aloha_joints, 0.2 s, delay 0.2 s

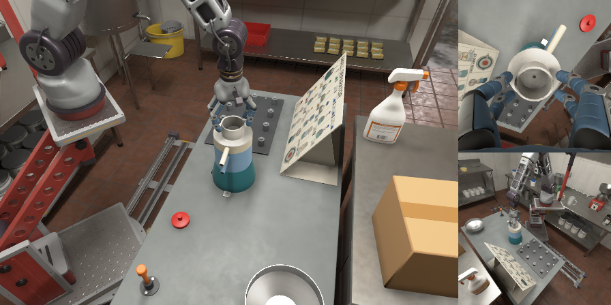R joints 45 31 116 0 34 154, 546 -350 1028, 0 0 -100, -95 32 0, 70, tips 19 -43 146, 18 43 146, -18 43 147, -18 -44 146. Torso joints 544. Base. Camera 153 -955 1625, 37 60 -71, 83 -55 -3
[0.787, 0.533, 2.016, -0.007, 0.590, 2.687, 0.56, 0.019, -0.043, 0.146, 0.018, 0.043, 0.146, -0.018, 0.043, 0.147, -0.018, -0.044, 0.146, 0.544, 0.000, 0.000, 0.000]

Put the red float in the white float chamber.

[0.843, 0.416, 2.041, -0.005, 0.683, 2.630, 0.56, 0.019, -0.043, 0.146, 0.018, 0.044, 0.146, -0.018, 0.043, 0.147, -0.018, -0.043, 0.146, 0.544, 0.000, 0.000, 0.000]
